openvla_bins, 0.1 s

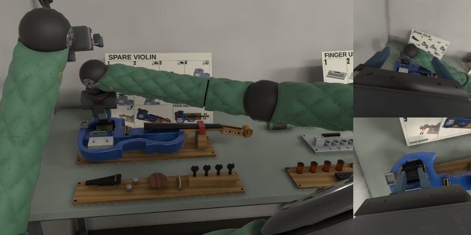R -256 3 1132, -5 63 77, 99 -4 10, 31. L -244 -175 779, -7 -13 99, 99 -9 6, 110. Base. Camera 1503, 1 -88 -47

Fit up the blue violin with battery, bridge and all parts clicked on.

128 129 129 128 128 128 1 128 128 128 128 128 128 255 128 128 128
